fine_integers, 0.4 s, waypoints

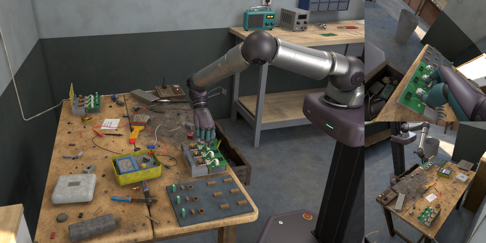R 494 -158 64, 0 0 -100, 2 100 0, 7, tips 15 31 124, 15 62 126, 7 43 74, -10 40 66, -21 39 60. Base. Camera 860 867 714, -22 -86 -46, -97 25 -1
49396,-15783,6449,-329,-31378,-36,662,1501,3109,12418,1529,6223,12593,666,4319,7445,-966,3999,6571,-2137,3889,5954,0,0,0

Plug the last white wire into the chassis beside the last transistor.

49395,-15811,6305,-335,-31378,-39,38,1508,3696,12418,1651,5399,12525,662,4324,7461,-969,3990,6570,-2122,3892,5886,-2,3,0
